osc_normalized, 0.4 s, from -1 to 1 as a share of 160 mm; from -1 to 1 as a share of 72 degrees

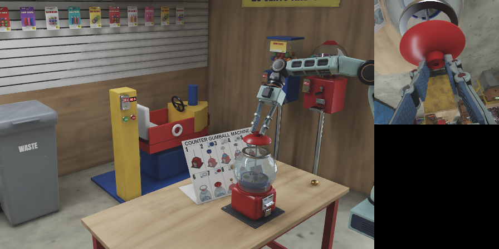R 481 245 1124, -9 57 -82, -99 -15 0, 29. Base. Camera -413 1361 1604, 73 -60 -31, -64 -77 0

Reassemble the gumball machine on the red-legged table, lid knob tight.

[0.001, 0.001, -0.122, 0.000, 0.000, 0.000, 0.75, 0.000, 0.000, 0.000]
